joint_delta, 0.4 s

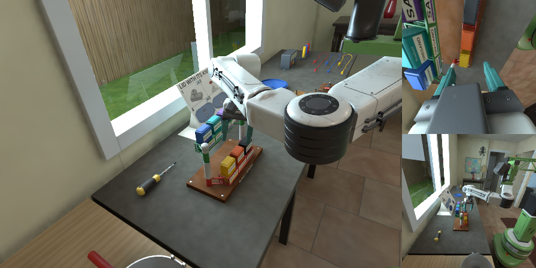R joints -78 81 89 109 -73 -96 32, 718 193 185, 3 15 -99, -88 -46 -10, 67. Torso joints 460. Base. Camera 342 707 622, 61 -58 -54, -73 -67 -10

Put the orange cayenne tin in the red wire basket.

R357452431517449530369514 B500500500
